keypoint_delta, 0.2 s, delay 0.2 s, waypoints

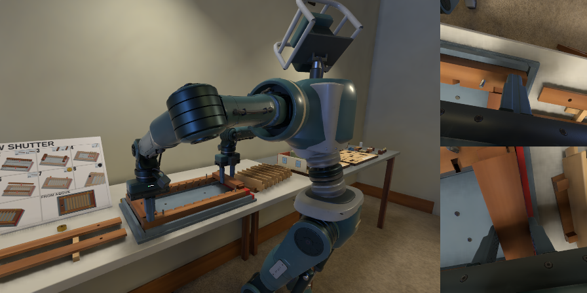R 32 324 891, -2 100 3, 81 0 59, 44. L -210 324 566, 0 100 0, -81 0 -58, 0. Base. Camera 388, 0 19 98, 100 0 0

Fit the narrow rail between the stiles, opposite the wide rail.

R496508501510500503495500492 L499516500502500500502500500 B500500500
